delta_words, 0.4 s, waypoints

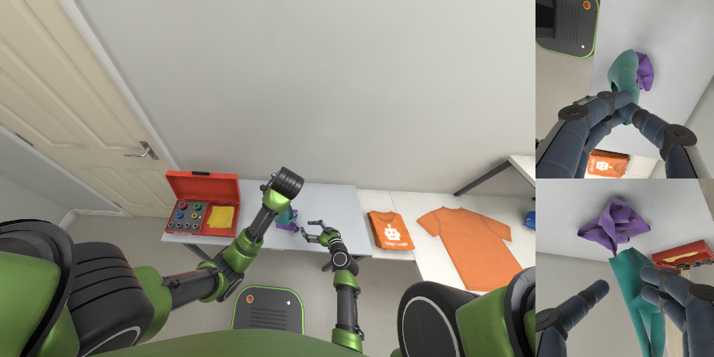R 186 812 311, -61 53 58, -69 -1 -72, 32, tips 0 -25 146, 12 24 147, -12 24 147. L 63 639 356, 6 100 -1, -7 1 100, 0, tips 0 2 145, 12 0 146, -12 -4 148. Base. Camera 951, 0 81 59, 100 0 0

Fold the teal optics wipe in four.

R right 5 up 1 near 4 close 1t500500500i500500500m500500500 L right 0t500480489i500515492m500520490 B500500500
